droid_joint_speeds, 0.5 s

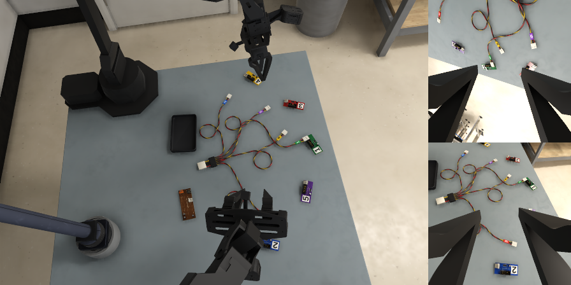R joints 50 17 86 27 31 130, 398 10 1045, 28 71 -65, 96 -21 18, 40. L joints 10 4 94 23 69 5, 465 320 1046, 17 -41 -90, 1 91 -41, 46. Camera 352 -199 1740, -3 44 -90, 99 -10 -8

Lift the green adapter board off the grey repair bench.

[-0.01, 0.17, -0.19, -0.07, -0.25, 0.45, 0.39, 0.29, 0.86, -0.83, -0.24, 0.02, -1.07, 0.30]
